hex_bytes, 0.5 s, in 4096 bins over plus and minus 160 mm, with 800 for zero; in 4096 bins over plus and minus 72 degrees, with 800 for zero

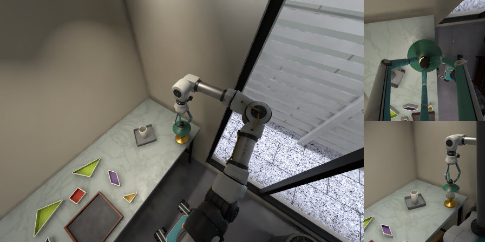R -4 759 528, 0 100 0, 31 0 -95, 37, tips 0 -25 199, 22 12 199, -22 13 199. Base. Camera 974, 0 81 58, 100 0 0

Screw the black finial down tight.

7FE8027FD7FF7FA160C9C800800800800800800800800800800800800
